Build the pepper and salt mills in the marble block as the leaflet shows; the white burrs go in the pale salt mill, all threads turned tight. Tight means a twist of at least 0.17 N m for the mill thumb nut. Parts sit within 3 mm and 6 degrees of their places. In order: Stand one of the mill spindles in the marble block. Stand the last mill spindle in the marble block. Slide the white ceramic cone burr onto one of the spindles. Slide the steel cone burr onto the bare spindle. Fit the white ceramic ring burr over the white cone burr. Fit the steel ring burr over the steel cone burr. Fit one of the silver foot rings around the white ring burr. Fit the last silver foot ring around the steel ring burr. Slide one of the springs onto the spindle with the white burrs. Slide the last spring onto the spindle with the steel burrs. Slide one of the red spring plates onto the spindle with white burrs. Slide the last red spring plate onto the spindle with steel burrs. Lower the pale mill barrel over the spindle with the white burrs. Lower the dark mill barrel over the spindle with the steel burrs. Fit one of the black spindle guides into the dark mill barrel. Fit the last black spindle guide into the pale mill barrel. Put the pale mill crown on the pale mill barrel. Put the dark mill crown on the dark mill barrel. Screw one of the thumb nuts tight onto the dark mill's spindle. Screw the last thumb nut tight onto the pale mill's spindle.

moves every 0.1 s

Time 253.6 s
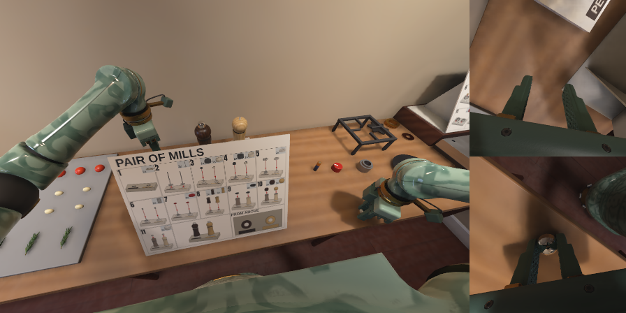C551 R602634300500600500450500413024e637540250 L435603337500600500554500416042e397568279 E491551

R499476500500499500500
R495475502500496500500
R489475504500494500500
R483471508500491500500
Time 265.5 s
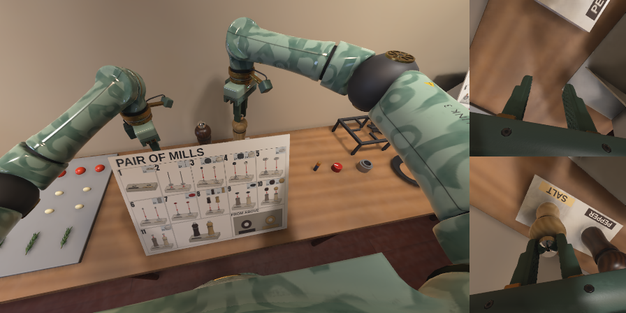C551 R503590362500600500440500420024e561536320 L435603337500600500554500416042e397568279 E491551

R500500500500551500500
R500500500500551500500
R500500500500550500500
R500500500500550501500
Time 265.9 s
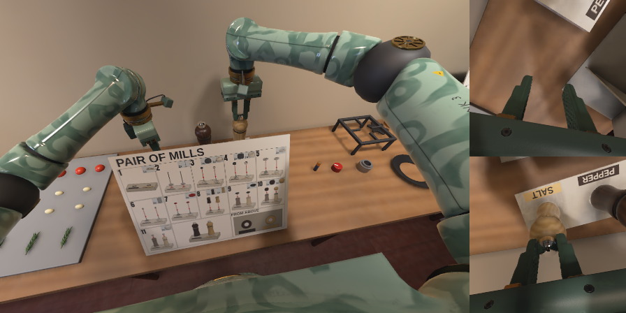C551 R503590362500600500401500485024e561531319 L435603337500600500554500416042e397568279 E491551

R500500500500551501500
R500499500500551501500
R500499500500550500500
R500499500500550500500
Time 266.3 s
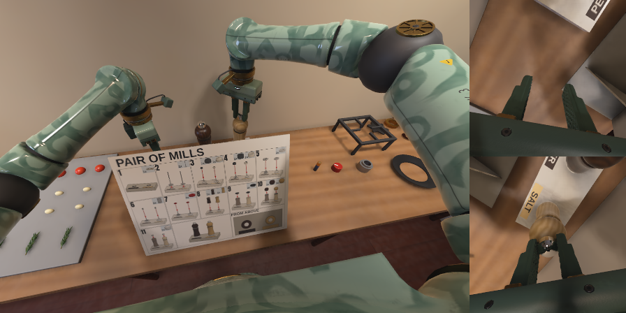C551 R503590362500600500418500558024e560526319 L435603337500600500554500416042e397568279 E491551

R500499500501551500500e496485498
R500499500501551501500
R500499500501547501500
R500499500500529500500
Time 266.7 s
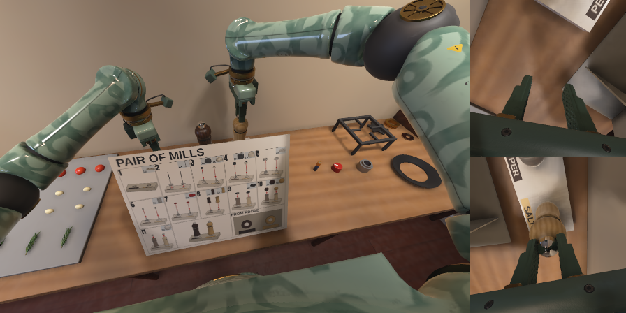C551 R503590362500600500479500598024e558521317 L435603337500600500554500416042e397568279 E491551

R500499500500510500500
hold
hold
R500499500501500500512
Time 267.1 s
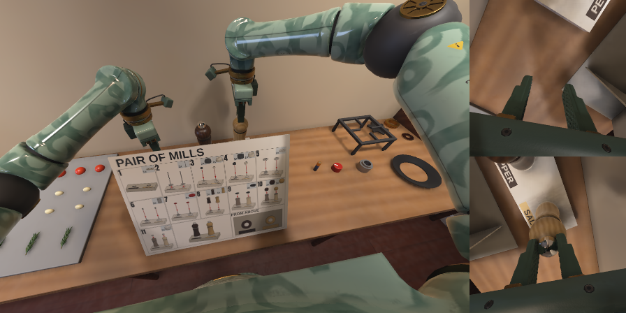C551 R503590362500600500488500599024e558520317 L435603337500600500554500416042e397568279 E491551

hold
hold
hold
R500500499500489500500
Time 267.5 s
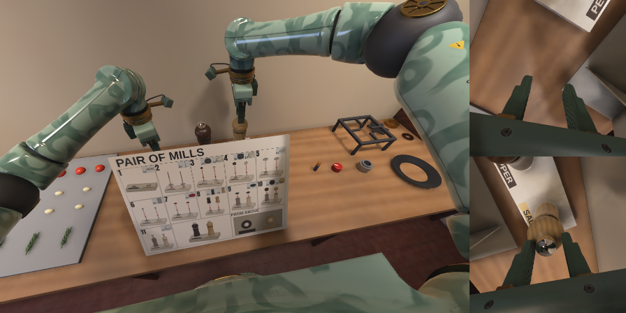C551 R503590362500600500486500599036e558520317 L435603337500600500554500416042e397568279 E491551

R500500499500468500500
R500500499500454500500
R501500499500450500500
R501500500500449500500
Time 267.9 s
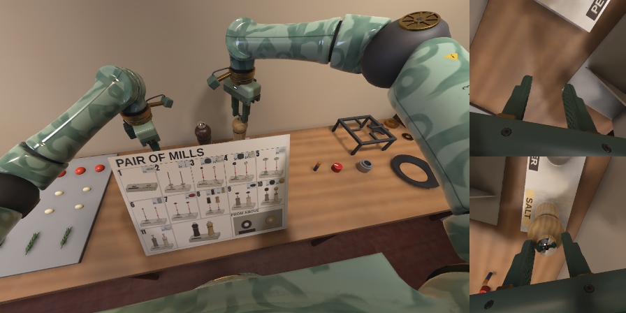C551 R503590362500600500427500569036e560525318 L435603337500600500554500416042e397568279 E491551

R500500500500449499500
R500500499500449499500e501509501
R500500499500450500500
R500499499500450500500
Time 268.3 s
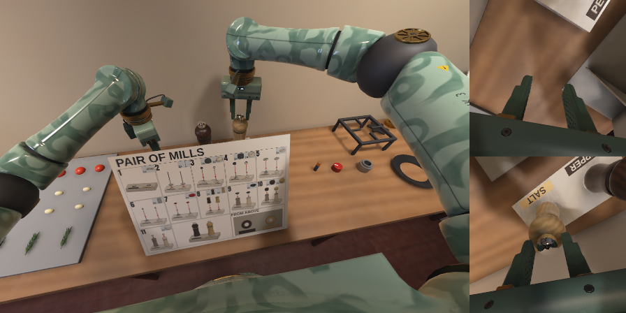C551 R503589362500600500400500499036e561529319 L435603337500600500554500416042e397568279 E491551

R500499499500449500500
R500500499500449500500
R500500499500450500500
R500500500501450500500
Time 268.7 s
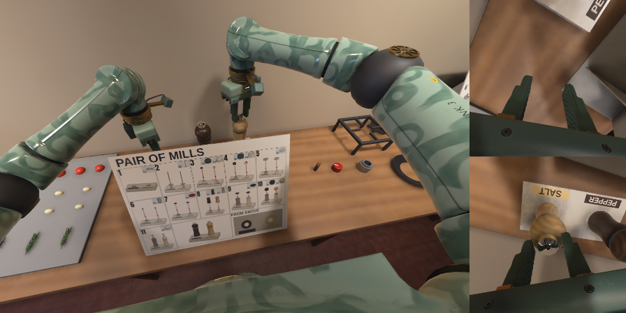C551 R503589362499600500429499430036e561535319 L435603337500600500554500416042e397568279 E491551

R500500500501450500500
R500500499500449499500
R500500499500449499500
R500500499501450500500
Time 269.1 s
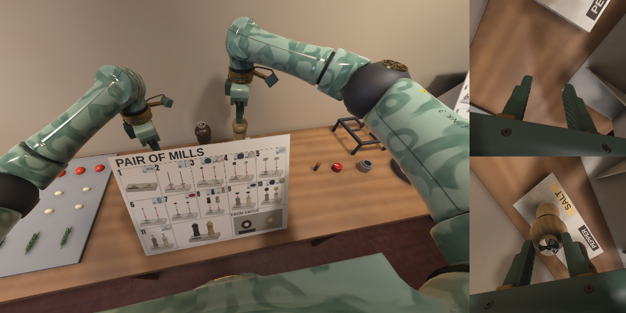C551 R503590362500600500498500400036e561540320 L435603337500600500554500416042e397568279 E491551

R500500499501450500500
R500499500500449500500
R500500499500450500500
R500500499501450500500
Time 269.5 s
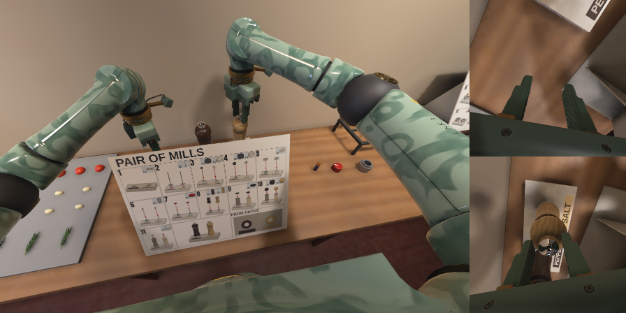C551 R503590362500600500568500426036e560545319 L436603337500600500554500416042e397568279 E491551

R500499500501449500500
R500500499500449499500
R500500499500450499500
R500500500500461500500
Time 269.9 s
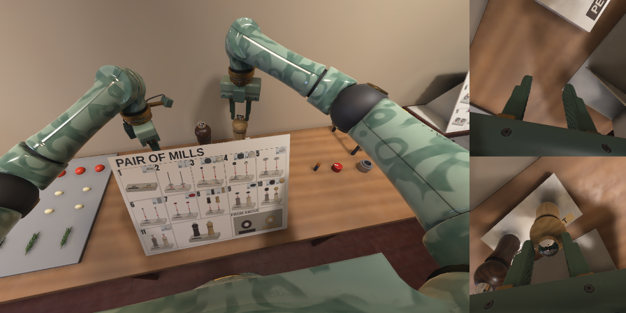C551 R503590362500600500600500492036e559549319 L436603337500600500554500416042e397568279 E491551

R500499500501481500500
hold
hold
R500500499500501500464
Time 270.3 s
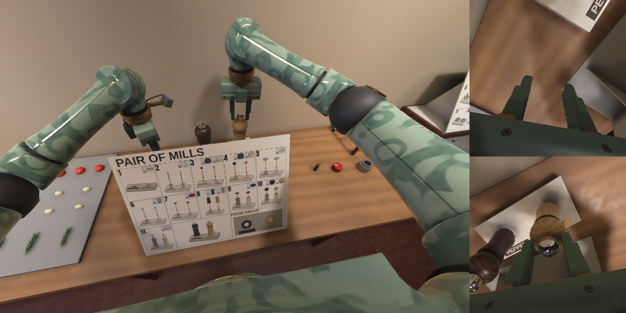C551 R503590362500600500600500501036e558550319 L435603337500600500554500416042e397568279 E491551

hold
hold
hold
R500499499500511500500
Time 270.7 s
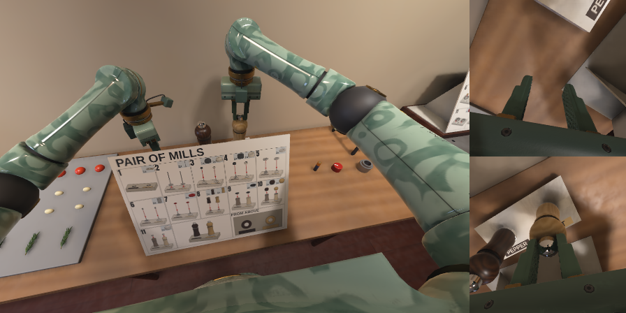C551 R503590362500600500600500499024e558550319 L435603337500600500554500416042e397568279 E491551

R500499500500532500500
R500499500500546500500
R500499499500550501500
R500499499500551501500
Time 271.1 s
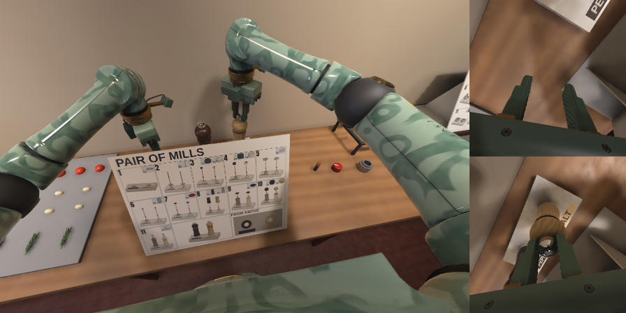C551 R503590362500600500577500437024e560546319 L435603337500600500554500416042e397568279 E491551

R500499500500551501500
R500499500500551500500
R500499500500551500500
R500499500500550501500
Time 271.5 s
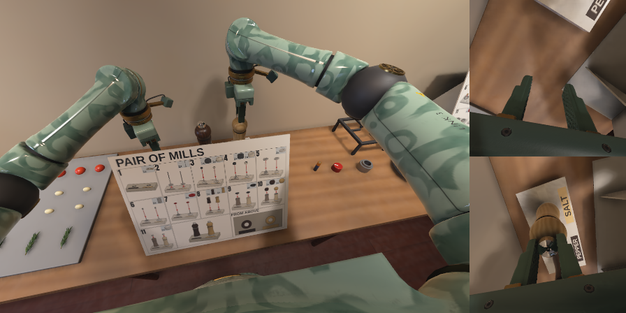C551 R503590362500600500511500401024e561541320 L435603337500600500554500416042e397568279 E491551

R500499500500550501500
R500499500500551500500
R500499500500551500500
R500499500500550500500
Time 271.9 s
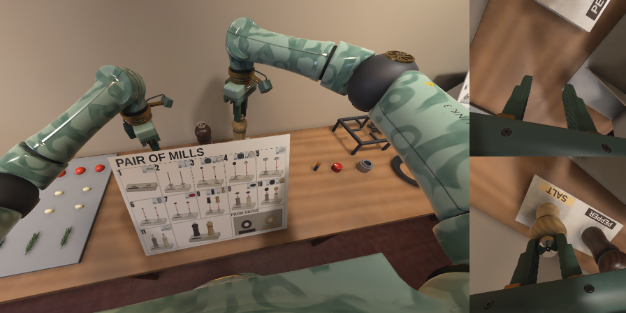C551 R503590362500600500439500421024e561536320 L435603337500600500554500416042e397568279 E491551

R500499499500550500500
R500499499500550501500
R500499500500551501500
R500499500500551500500
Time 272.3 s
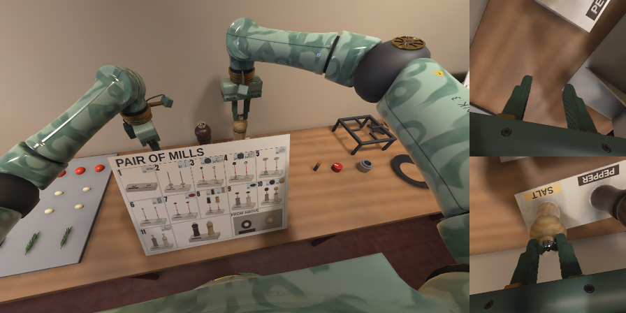C551 R503590362500600500401500485024e561532319 L435603337500600500554500416042e397568279 E491551

R500499500500550500500
R500499500500550501500
R500499500500551501500
R500499500500551500500
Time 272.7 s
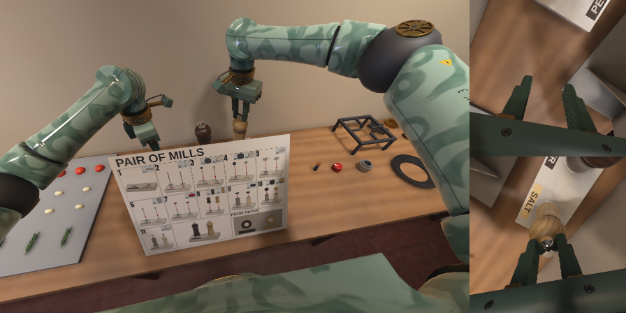C551 R503590362500600499418500558024e560527319 L435603337500600500554500416042e397568279 E491551

R500499499501550500500
R500499500501550500500
R500499500500551501500e496485496
R500499500500540501500
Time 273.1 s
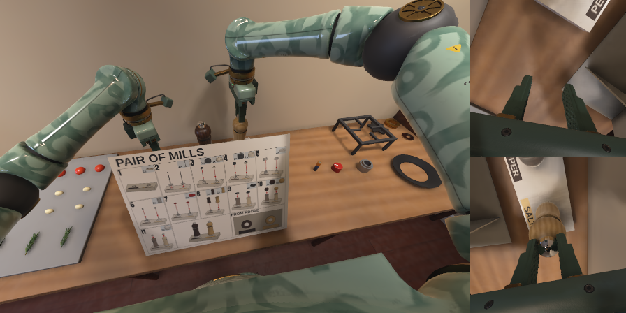C551 R503590362500600499479501598024e558521318 L436603337500600500554500416042e397567279 E491551

R500499500501519500500
hold
hold
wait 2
R500499500501500500512
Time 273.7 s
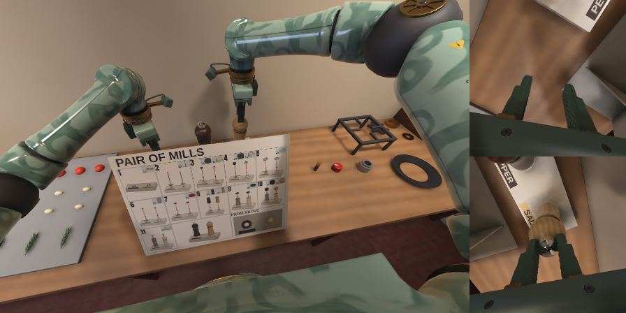C551 R503590362500600500488500599024e558520317 L435603337500600500554500416042e397567279 E491551

hold
hold
hold
R501499499500488500500
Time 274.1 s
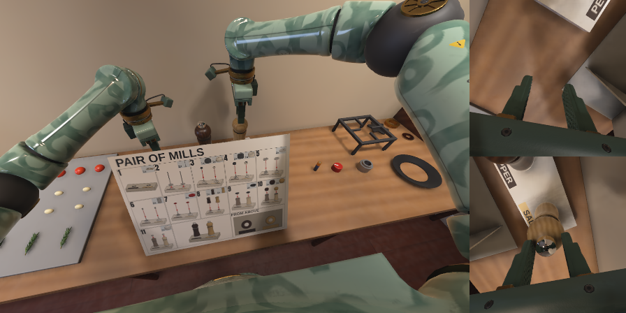C551 R503590362500600500486500599036e558520317 L435603337500600500554500416042e397567279 E491551

R500499499500468500500
R500500499500454500500
R500500499500450500500
R500500499500450500500
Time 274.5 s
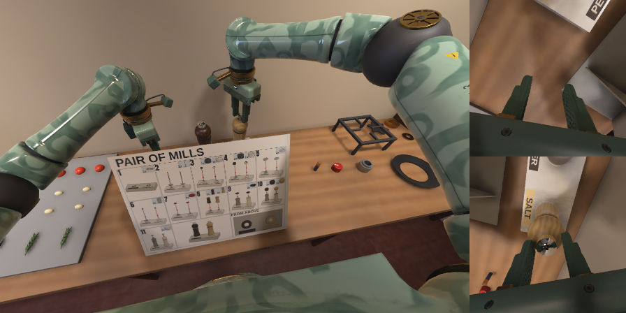C551 R503590362500600500427500568036e560524318 L435603337500600500554500416042e397567279 E491551

R500500500500450499500
R500500500500449499500
R500500499500449500500
R500500499500450500500
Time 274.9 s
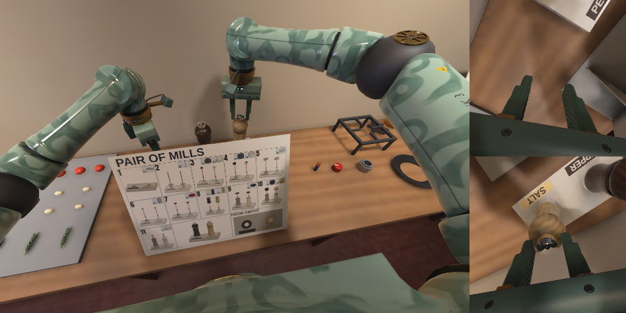C551 R503590362500600500400500499036e561530319 L436603337500600500554500416042e397567279 E491551

R500500499500449500500
R500499499500449500500
R500499500501450500500e500508501
R500500499501450500500
